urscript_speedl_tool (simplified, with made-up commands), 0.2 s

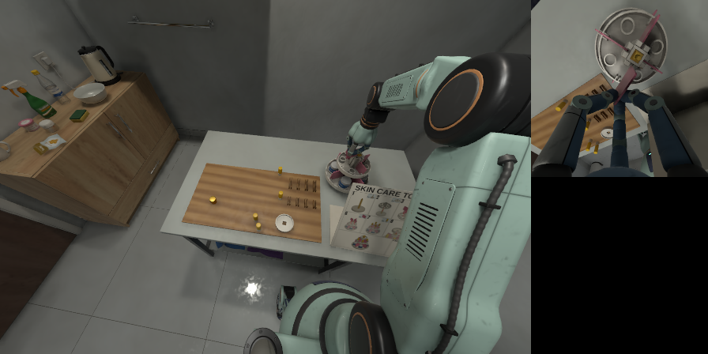R 355 546 492, 4 100 5, 33 4 -94, 1, tips 0 -10 147, 7 4 146, -7 4 147. Base. Camera 1559, 0 83 56, 100 0 0

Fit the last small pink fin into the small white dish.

speedl(in_tool([0.001, 0.002, 0.048, 0.01, -0.01, 0.00]), a=5)
rq_move(255)
set_thumb([0.000, 0.000, 0.000])
set_index([0.000, 0.000, 0.000])
set_middle([0.000, 0.000, 0.000])
set_base([0.000, 0.000, 0.00])
